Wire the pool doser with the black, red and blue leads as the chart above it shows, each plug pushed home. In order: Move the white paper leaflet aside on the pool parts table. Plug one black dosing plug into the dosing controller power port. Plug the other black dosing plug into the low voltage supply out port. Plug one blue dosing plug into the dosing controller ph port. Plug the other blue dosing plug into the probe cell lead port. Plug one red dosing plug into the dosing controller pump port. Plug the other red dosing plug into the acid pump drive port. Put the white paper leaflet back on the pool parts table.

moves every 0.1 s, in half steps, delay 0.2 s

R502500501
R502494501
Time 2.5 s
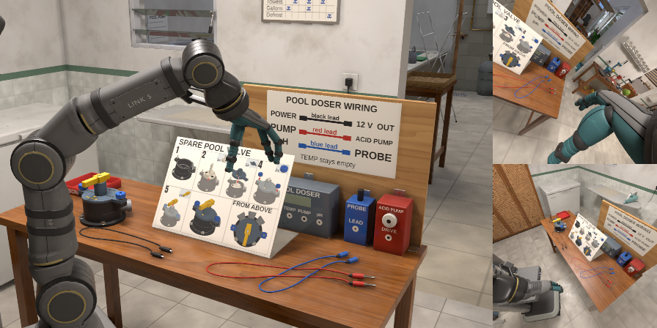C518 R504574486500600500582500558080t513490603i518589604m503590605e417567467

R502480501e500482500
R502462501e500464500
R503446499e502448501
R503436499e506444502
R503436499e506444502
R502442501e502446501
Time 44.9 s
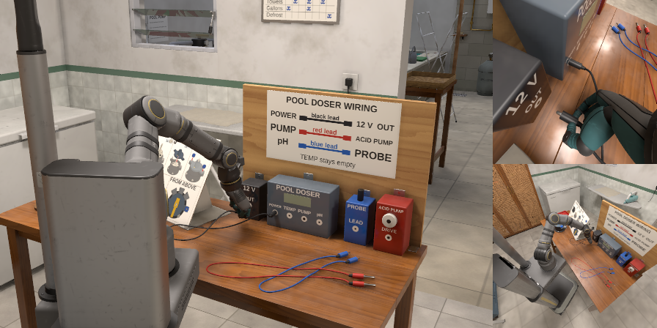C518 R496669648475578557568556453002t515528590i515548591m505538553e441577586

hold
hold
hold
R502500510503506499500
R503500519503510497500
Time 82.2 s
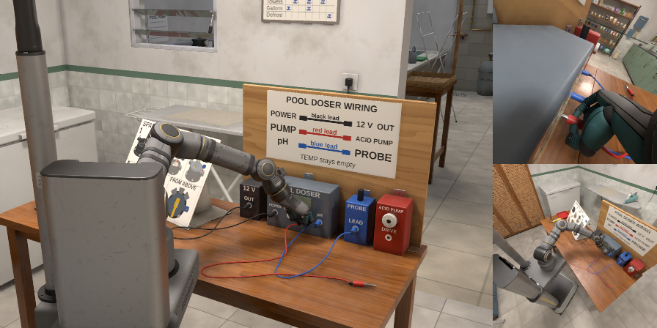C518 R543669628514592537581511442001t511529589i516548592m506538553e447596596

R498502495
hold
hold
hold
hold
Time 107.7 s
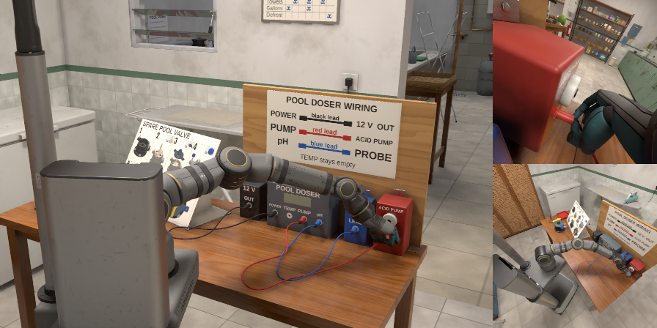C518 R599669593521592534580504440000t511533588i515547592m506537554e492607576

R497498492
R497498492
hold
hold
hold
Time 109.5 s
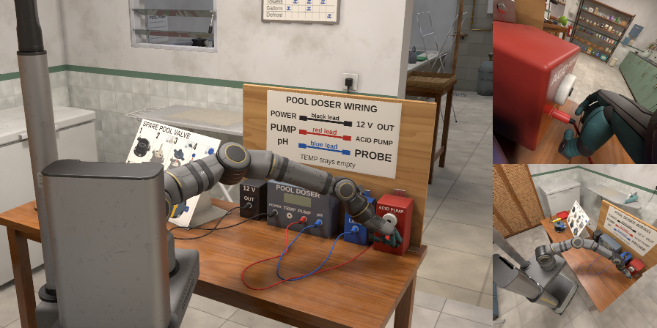C518 R598669592521592534581504441018t514518591i514560592m505537562e491604577

R469442485525520487500
R460450492540530482500
R452464501548536479500
R445468507552540479500
R438472513554540479500
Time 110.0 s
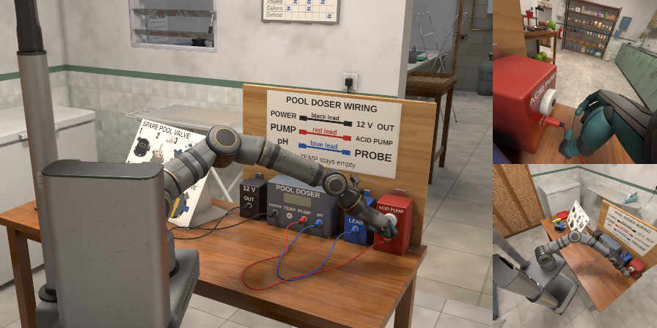C518 R593659590535581547572509431018t514518591i514560592m505537562e483591580

R433474520556542480500
R431476525555542482500
R429476529555542482500
R428474533555540482500
R426474532557540483500
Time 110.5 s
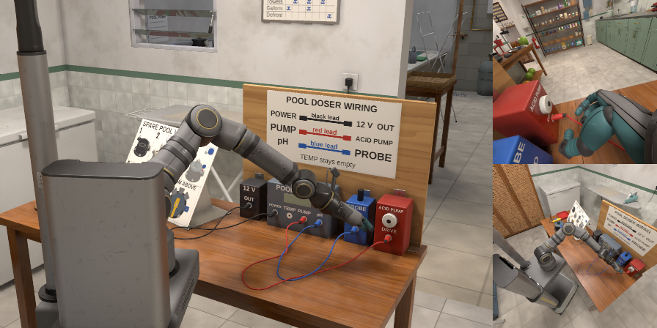C518 R580652594561552560552530420018t514518591i514560592m505537562e470579581

R423474533558540485500
R422474535558540485500
R422474536559538488500
R422474536559538488500
R421474538560538491500
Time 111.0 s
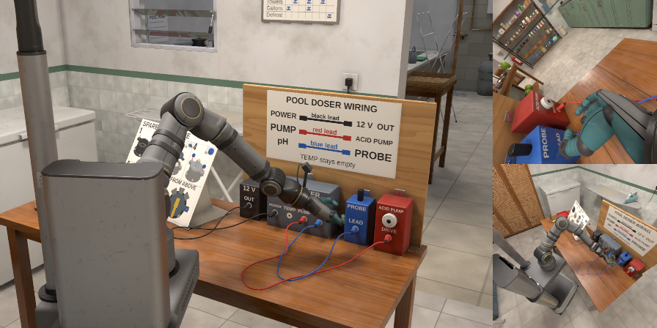C518 R564645601582519554535559427018t514518591i514560592m505537562e459572579

R419476538560538491500
R416478539561538493500
R415478538561536493500
R412482539561536495500
R412484539560536497500
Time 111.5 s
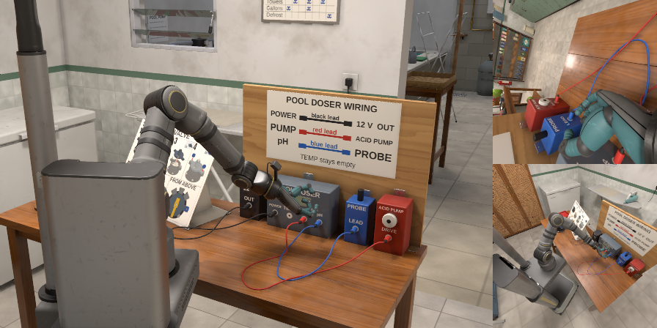C518 R546639609595492530521587455018t514518591i514560592m505537562e451567577

R415486538557534498500
R425488534550530499500
R449494524535520500500
hold
hold
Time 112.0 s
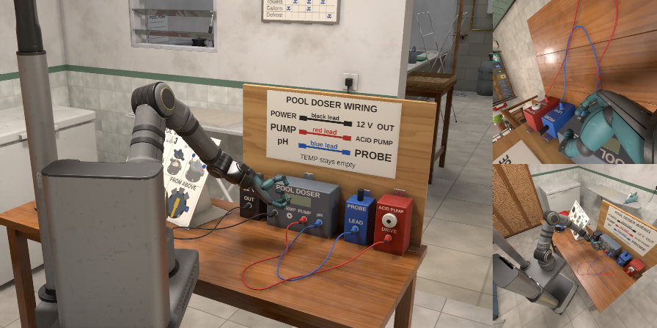C518 R530636615599485505516598484018t514518591i514560592m505537562e444565575

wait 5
R503500499
hold
hold
B502503497
B506510489
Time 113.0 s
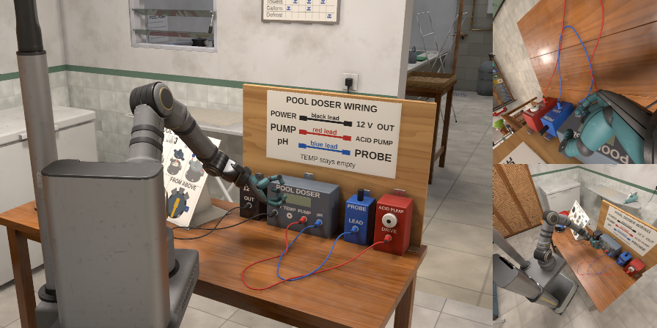C518 R530636615599485504516598486018t514518591i514560592m505537562e444565575

B512522476
B518533464
B524542454
B529549446
B532553440
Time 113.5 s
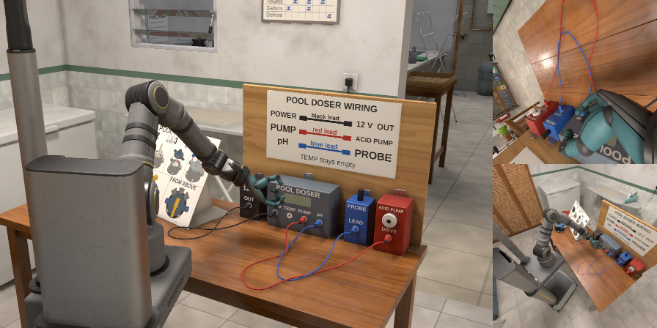C518 R528636614599485494514598484018t514518591i514560592m505537562e438565584

B533555438
B532555439
B530552443
B527545449
B522537458
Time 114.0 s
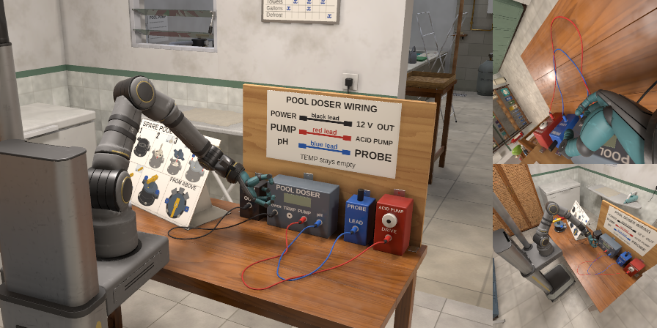C518 R520636615594485471510598481018t514518591i514560592m505537562e427565604

B516528469
B509517481
hold
hold
hold
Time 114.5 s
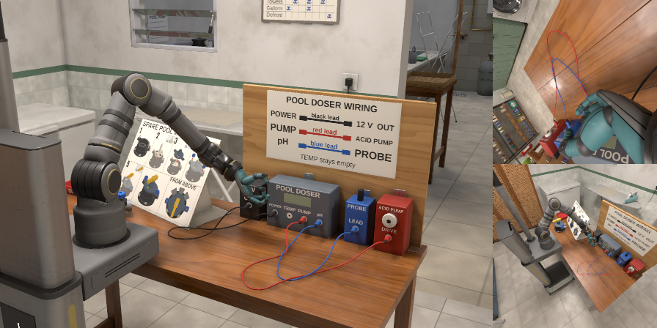C518 R519636615592485463508598480018t514518591i514560592m505537562e424565614

hold
hold
hold
R496474516515512495500
R489446530530524491500
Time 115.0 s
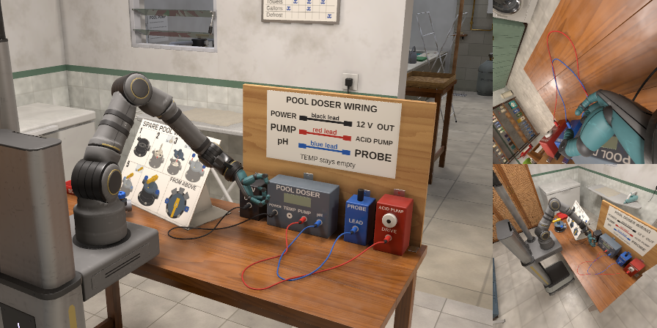C518 R519636615592485463508598481018t514518591i514560592m505537562e424565614

R482424547545536486500
R476416553551540487500
R468420560554542490500
R460426564557542494500
R453434569557542498500
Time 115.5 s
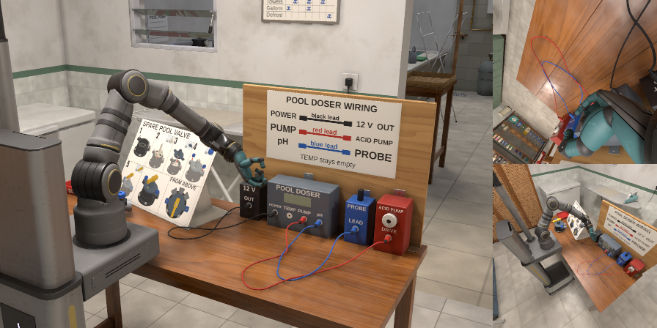C518 R514623623580492440515599507018t514518591i514560592m505537562e422561610

R447440573560542501500
R441448579560540506500
R436454586560540508500
R429458592559538510500
R425462596560538512500
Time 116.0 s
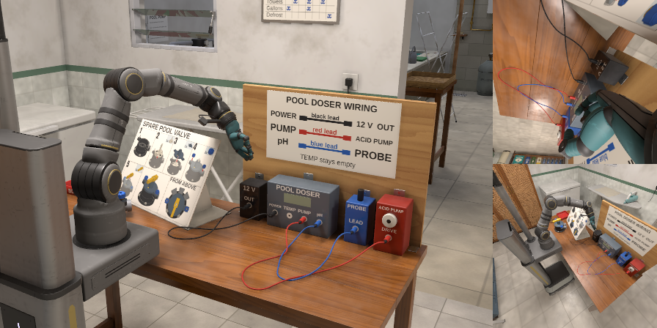C518 R502612638559524423521588542018t514518591i514560592m505537562e421560608

R421468601559540514500
R416472606558542518500
R412476611555542519500
R407482613552544522500
R404488614549546523500
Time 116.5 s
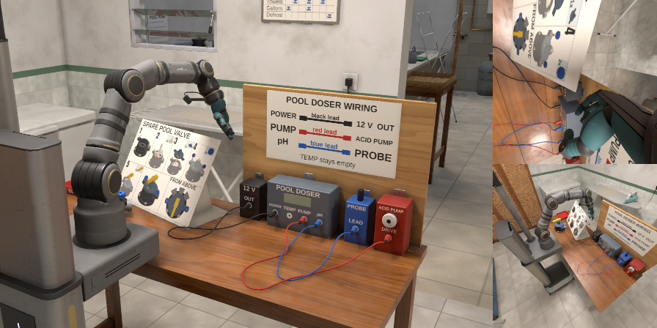C518 R484606660532561427529567568018t514518591i514560592m505537562e421562611

R403496613546550526500
R401506610542552529500
R402514609537556531500
R406522604531556530500
R411530597524556530500
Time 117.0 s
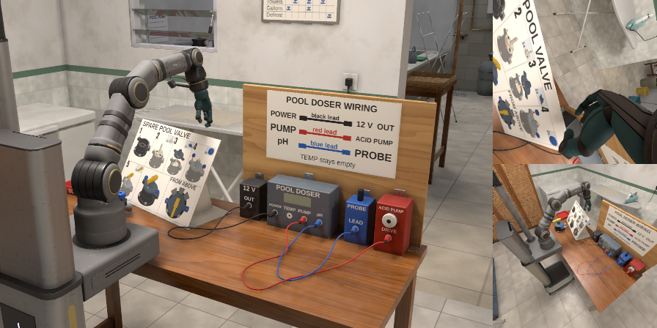C518 R460606686491585448546549574018t514518591i514560592m505537562e422569620

R422532582520552526500
R438530565515544521500
R461520542511528515500
hold
R495502507503506503500
